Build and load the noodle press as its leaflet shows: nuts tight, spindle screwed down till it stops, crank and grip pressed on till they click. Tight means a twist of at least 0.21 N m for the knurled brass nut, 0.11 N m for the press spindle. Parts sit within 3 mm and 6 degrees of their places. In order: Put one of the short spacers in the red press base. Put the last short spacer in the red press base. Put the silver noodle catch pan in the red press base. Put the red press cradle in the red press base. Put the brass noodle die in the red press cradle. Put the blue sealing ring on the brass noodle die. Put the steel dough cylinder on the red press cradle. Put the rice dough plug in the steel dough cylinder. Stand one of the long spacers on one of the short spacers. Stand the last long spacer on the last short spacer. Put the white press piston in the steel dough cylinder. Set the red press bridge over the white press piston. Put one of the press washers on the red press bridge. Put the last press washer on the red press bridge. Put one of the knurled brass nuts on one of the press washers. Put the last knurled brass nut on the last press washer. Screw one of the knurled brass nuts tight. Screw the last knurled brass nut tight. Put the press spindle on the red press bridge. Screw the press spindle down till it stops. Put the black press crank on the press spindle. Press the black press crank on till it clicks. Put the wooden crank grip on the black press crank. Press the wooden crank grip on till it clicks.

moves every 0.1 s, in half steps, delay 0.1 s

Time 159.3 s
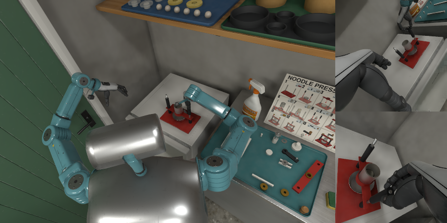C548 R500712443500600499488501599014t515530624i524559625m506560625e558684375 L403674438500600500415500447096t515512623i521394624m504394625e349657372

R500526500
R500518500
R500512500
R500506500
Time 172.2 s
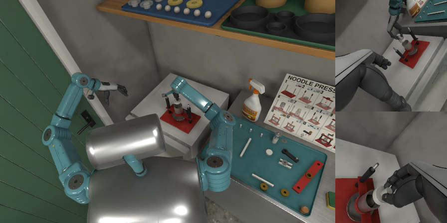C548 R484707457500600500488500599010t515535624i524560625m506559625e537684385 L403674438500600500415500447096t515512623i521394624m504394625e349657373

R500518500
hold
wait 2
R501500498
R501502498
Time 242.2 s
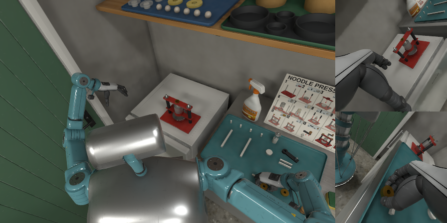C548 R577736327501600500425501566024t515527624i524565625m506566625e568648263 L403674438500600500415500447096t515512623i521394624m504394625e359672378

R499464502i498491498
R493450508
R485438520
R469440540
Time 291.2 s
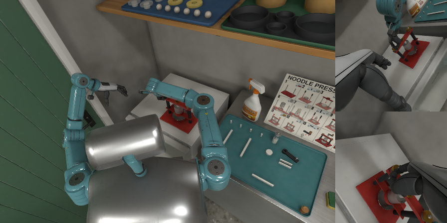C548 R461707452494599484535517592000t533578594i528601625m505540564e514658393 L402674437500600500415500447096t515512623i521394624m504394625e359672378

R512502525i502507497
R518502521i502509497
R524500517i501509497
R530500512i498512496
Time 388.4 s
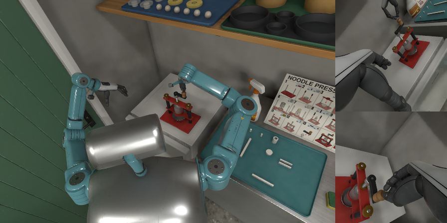C548 R496679447499600501488499599001t515539623i523554625m506555624e555657382 L402674438500600500415500447096t515512623i521394624m504394625e359672378

R498510499t500498501i500502501m500502501
R498512499
R500514500i501503501
R500516500498500499500t500497501
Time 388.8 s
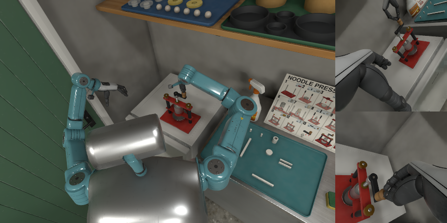C548 R496681447500600501488499599001t515539624i523555625m506556625e555658382 L402674438500600500415500447096t515512623i521394624m504394625e359672378

R500520500i501502501
R500524500i501503501m500502501
R501528498
R501528498m500504503
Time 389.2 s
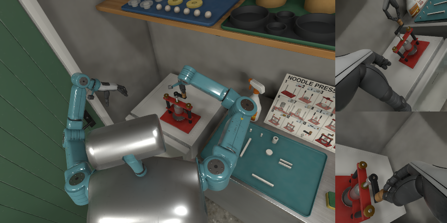C548 R496682447500600502489498599004t515536624i524557625m506554623e555658382 L402674437500600500415500447096t515512623i521394624m504394625e359672378

Ri500499500m500505503
R501522498m501505504
R501516498m501506505
R501510498m501506505
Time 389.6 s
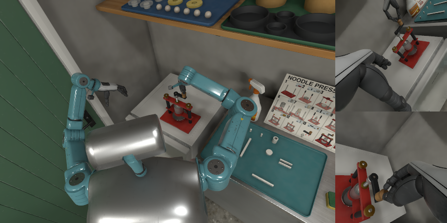C548 R496682447500600502488498599004t515537624i524557626m506554623e555658382 L402674437500600500415500447096t515512623i521394624m504394625e359672378

R501504498m501507505
R500498500
R500492500m500507504
R499486502
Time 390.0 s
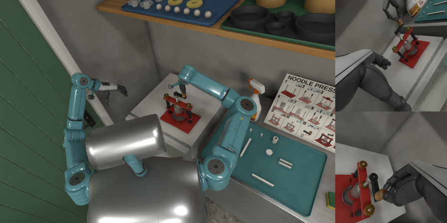C548 R496681447500600500488500599006t515537624i524556626m507559627e555658382 L402674437500600500415500447096t515512623i521394624m504394625e359672378

R500482500
R500484500m500497498
Rm500495497
R500498500
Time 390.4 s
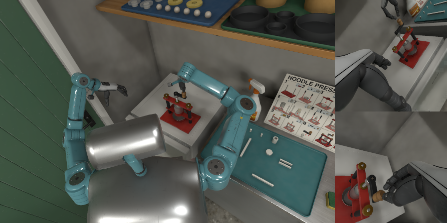C548 R496678447500600500488500599006t515537624i524556626m507559627e554656383 L402673437500600500415500447096t515512623i521394624m504394625e359672378

hold
hold
R500494500t500497500i500503500m500502499
R501486498t500492500i500509500m500508500
R501476490t500487500i500514500m500513500
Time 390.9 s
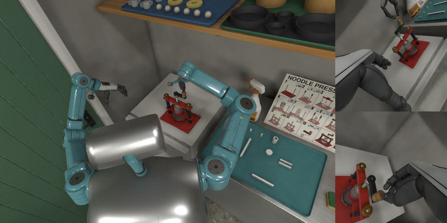C548 R496676447500600500488500599010t515534624i524560625m507560625e554655383 L403674438500600500415500447096t515512623i521394624m504394625e359672378

R503468478t500483500i500517500m500517500
R508468458t500484500i500515500m500515500
R511476436t500490500e533484477
R513480418
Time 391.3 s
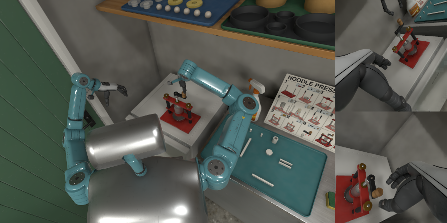C548 R497670438500600501488499599047t515516624i524578626m507578625e558653380 L402674438500600500415500447096t515512623i521394624m504394625e359672378

R515480408
R513482412
R512484422
R511486438
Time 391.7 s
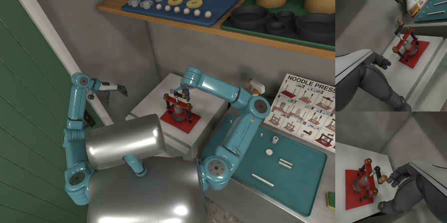C548 R500667420500600501488499599049t515515624i524579625m507579625e565651374 L402674438500600500415500447096t515512623i521394624m504394625e359672378

R509488450
R505492466
R503496480
R501498492
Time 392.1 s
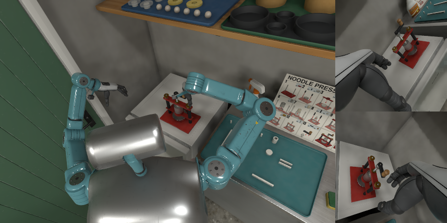C548 R501665412500600501488499599049t515515624i524579625m507579625e567650372 L402674438500600500415500447096t515512623i521394624m504394625e359672378

hold
hold
hold
hold
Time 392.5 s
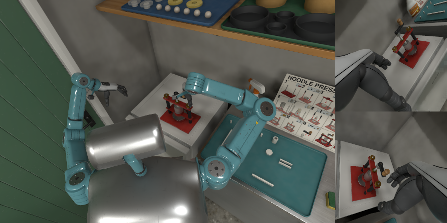C548 R501665412500600500488500599049t515515624i524579625m507579625e567650372 L402674438500600500415500447096t515512623i521394624m504394625e359672378

hold
hold
hold
hold
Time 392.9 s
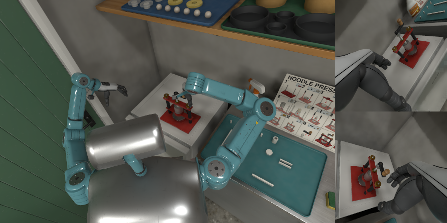C548 R501665412500600500488500599049t515515624i524579625m507579625e567650372 L402674438500600500415500447096t515512623i521394624m504394625e359672378

done
